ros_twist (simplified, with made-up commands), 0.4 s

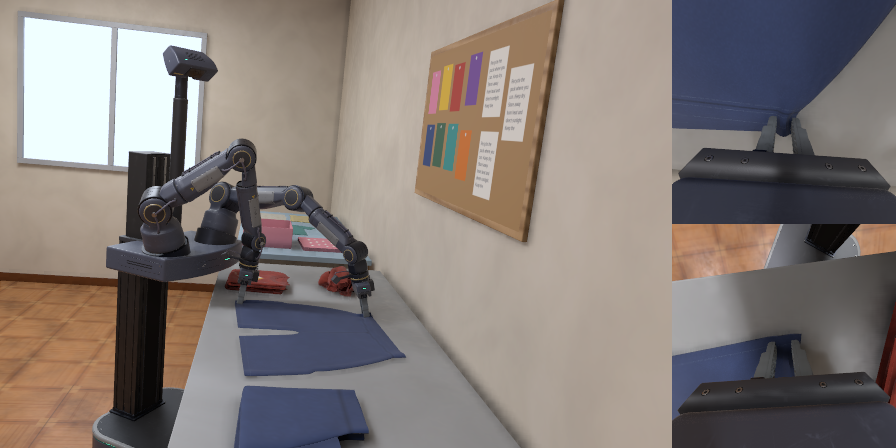R 297 -13 15, -12 -7 -99, -50 87 0, 21. L 714 151 17, 22 14 -97, -54 84 0, 21. Base. Camera 1353 -1670 642, -39 91 -16, 91 41 10

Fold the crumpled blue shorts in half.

right_twist: {linear: {x: 0.005, y: -0.005, z: 0.000}, angular: {x: 0.00, y: -0.01, z: 0.00}}
right_gripper: {position: 0.015}
left_twist: {linear: {x: 0.006, y: -0.009, z: -0.001}, angular: {x: 0.00, y: 0.01, z: 0.00}}
left_gripper: {position: 0.015}
cmd_vel: {linear: {x: 0.000, y: 0.000}, angular: {z: 0.000}}
